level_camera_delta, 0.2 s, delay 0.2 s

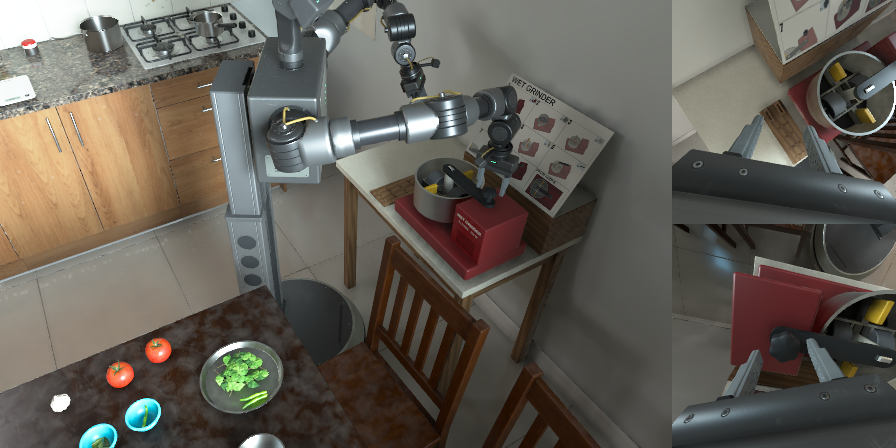R 454 1040 1301, 0 100 0, -81 0 58, 62. L 295 990 1677, 41 91 -12, -27 0 -96, 56. Base. Camera 1314, -1 67 74, 100 1 0

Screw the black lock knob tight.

R484443483502500485500 L500500500
